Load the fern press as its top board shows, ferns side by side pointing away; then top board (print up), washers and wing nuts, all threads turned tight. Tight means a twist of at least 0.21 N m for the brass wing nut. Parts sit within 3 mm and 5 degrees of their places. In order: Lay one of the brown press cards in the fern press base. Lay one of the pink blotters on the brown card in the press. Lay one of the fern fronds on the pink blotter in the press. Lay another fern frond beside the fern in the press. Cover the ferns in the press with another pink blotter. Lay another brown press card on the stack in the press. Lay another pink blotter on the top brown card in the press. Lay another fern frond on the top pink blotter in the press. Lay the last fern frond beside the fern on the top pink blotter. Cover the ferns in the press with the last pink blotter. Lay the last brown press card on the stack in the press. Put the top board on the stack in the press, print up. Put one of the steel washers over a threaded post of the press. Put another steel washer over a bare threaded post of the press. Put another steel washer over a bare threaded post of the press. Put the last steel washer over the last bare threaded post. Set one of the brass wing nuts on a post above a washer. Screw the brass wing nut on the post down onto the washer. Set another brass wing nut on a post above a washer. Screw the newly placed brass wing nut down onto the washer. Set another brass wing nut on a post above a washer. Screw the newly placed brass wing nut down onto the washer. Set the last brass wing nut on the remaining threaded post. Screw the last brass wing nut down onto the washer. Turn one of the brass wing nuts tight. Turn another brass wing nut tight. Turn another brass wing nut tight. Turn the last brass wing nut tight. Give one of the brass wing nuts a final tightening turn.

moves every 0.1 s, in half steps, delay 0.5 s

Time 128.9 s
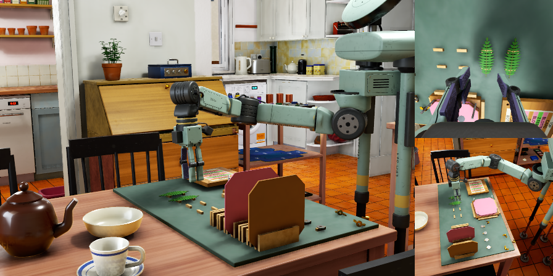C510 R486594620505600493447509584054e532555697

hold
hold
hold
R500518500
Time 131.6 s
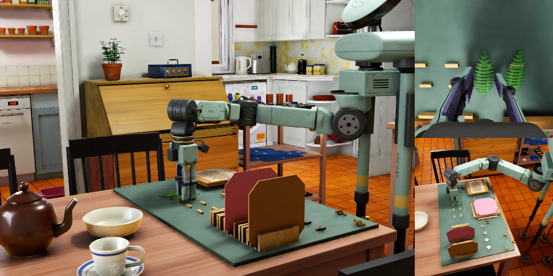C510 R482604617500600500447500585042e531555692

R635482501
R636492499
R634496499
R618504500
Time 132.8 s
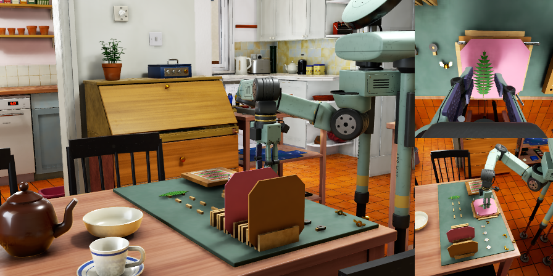C510 R543592617499600500447499585042e538540707

R502526499500498500500
R502528499
R500522500
R500516500
R500512500500500500509
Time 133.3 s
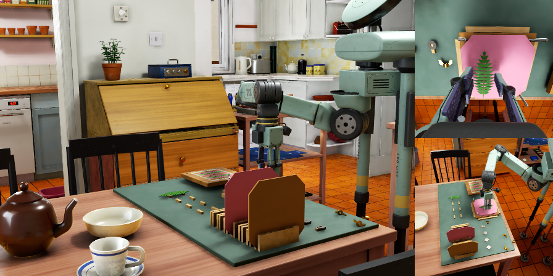C510 R544594617500600500447500585042e538541707

hold
hold
R500500500
hold
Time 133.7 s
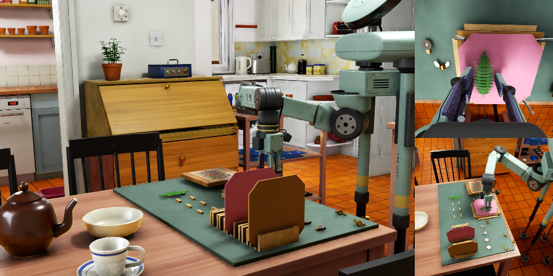C510 R544599617500600500447500584042e538543707

hold
R500484500
R500466500
R496458501
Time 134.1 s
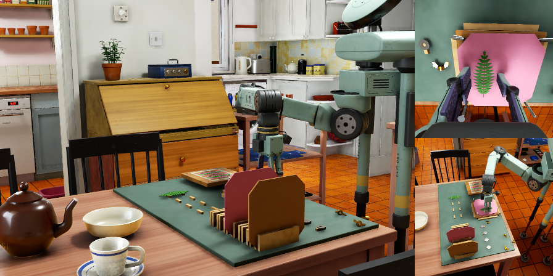C510 R544600617500600500447500584051e537544707

R487460502
R470466506
R452472509
R418480516
R390488521
R369494526
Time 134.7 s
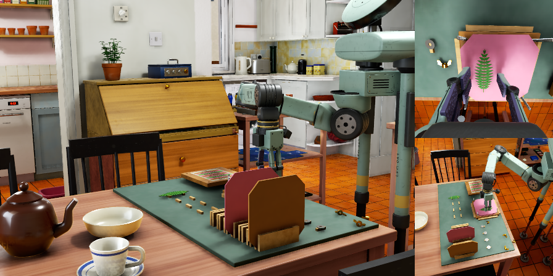C510 R544595617500600500446500584051e538542707

R369498526
R369498526
R368496524500502503503
R368496524
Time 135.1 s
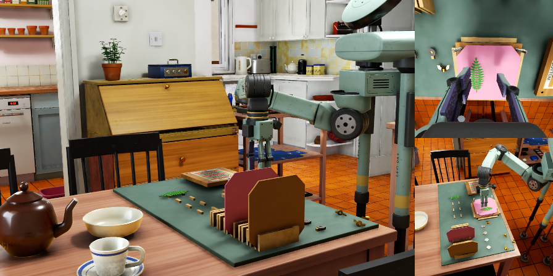C510 R534589619500600500446500584051e539541708

R371498525
R382508524
R403524519
R436546510
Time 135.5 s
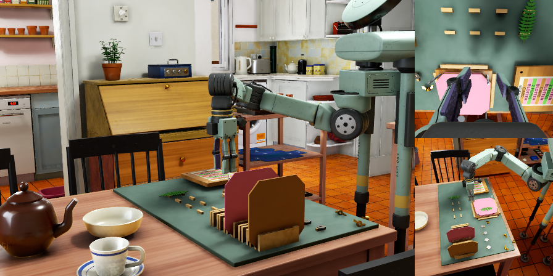C510 R507588624501600500447500585051e538543707

R460560506
R482544503
R494520499
hold
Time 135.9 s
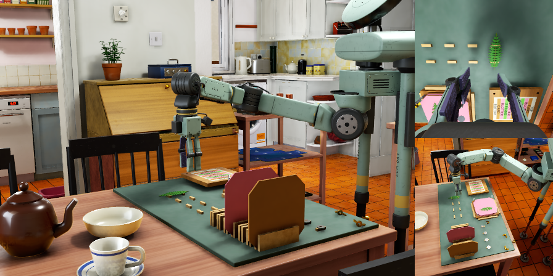C510 R482588629501600500447501585054e535544700

hold
hold
hold
R500516500
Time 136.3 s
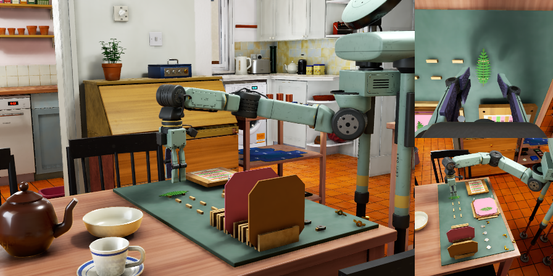C510 R472597631501600500447500585054e533549696

R500534500
R500542500
R501536502
R501530502
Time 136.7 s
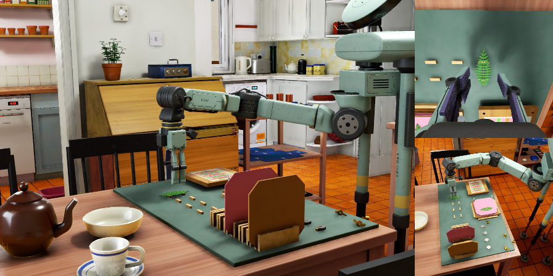C510 R472597630500600500447500585054e533549696

R500524500
R500514500
hold
R500500500
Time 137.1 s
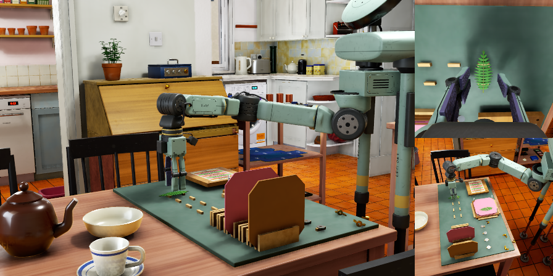C510 R472604630500600500447500585054e533552697

R500500500500500500487
hold
hold
hold
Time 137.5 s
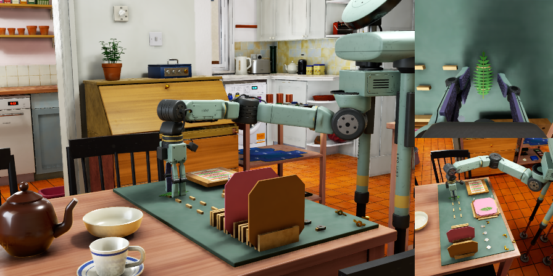C510 R472608630500600500447500585054e533554698

hold
hold
R509468499
R523440498
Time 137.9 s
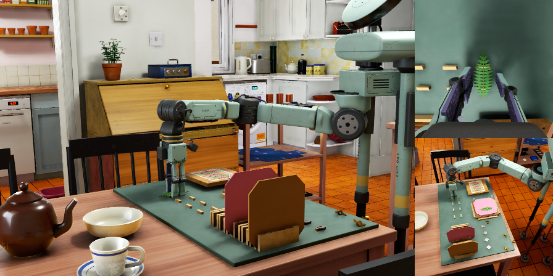C510 R472608630500600500447500585043e533554698

R549428500
R575442499
R602456499
R621466498
R629474500500500497500
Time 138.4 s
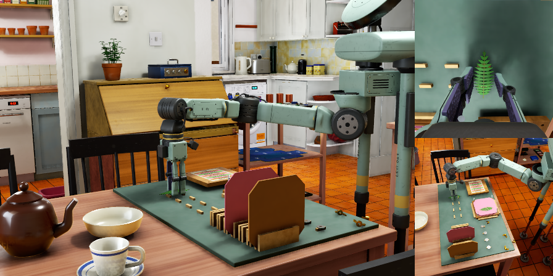C510 R474604630500600500447500585042e533553698

R630482501
R635490501
R632496500
R618504498
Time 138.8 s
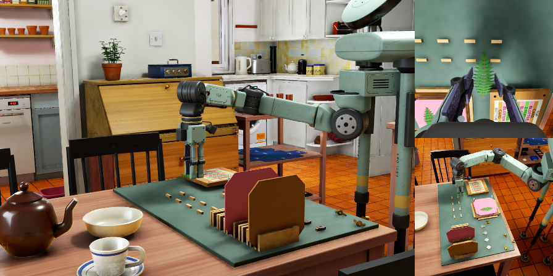C510 R490593630499600500447499585042e536547705

R597512498
R565520498
R539526500
R519520499
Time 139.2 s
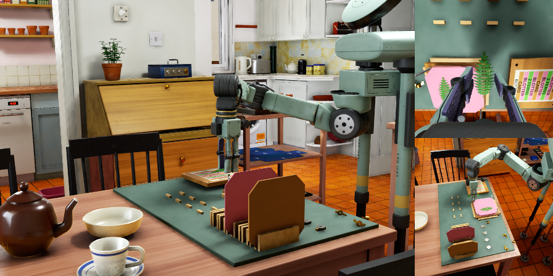C510 R517589630499600500447499585042e541543715

hold
hold
hold
R500514500
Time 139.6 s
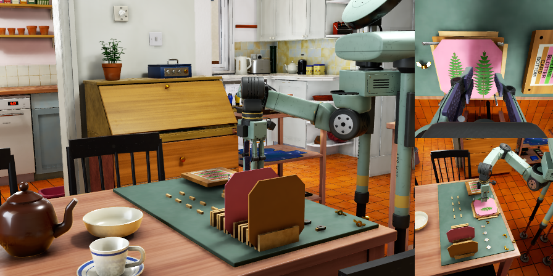C510 R534592630499600500447499585042e544543719

R500526500
R500528500500498500500
R500522500
R499516498
R499512498500500500509
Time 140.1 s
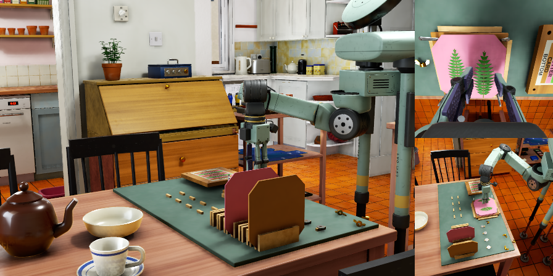C510 R536594630500600500447500585042e544544720

R500506500
hold
hold
hold
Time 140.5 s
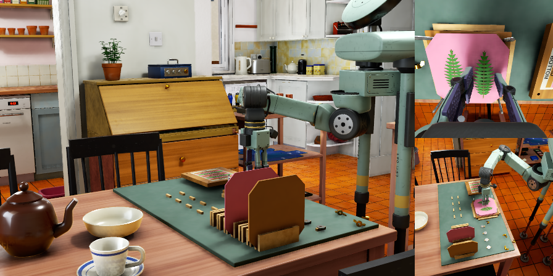C510 R536598630500600500447500585042e543547720

hold
R500484500
R500466500
R499458496
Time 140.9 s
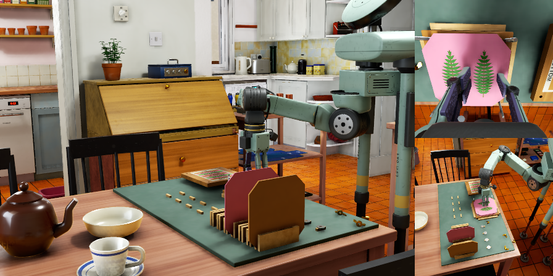C510 R536600630500600500447500585051e543547720

R498458487
R497458471
R496454452500500500494
R492446423
R489436398500500500490
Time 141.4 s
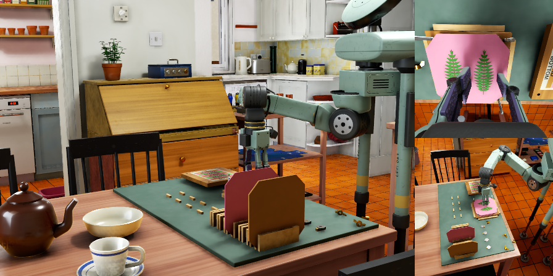C510 R536597630500600500447500585051e543546720

R488432382
R489436383500500500495
R489442380
R489448376498502501494
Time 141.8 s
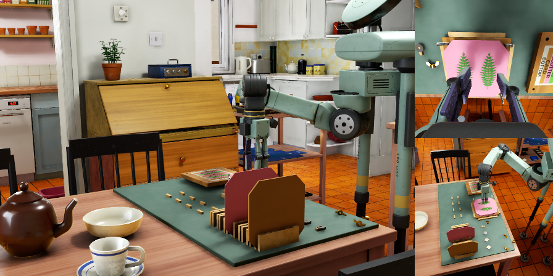C510 R535589626500600500447500585051e541541714

R486462373
R486472368498500501494
R485484367
R484490362500500503494
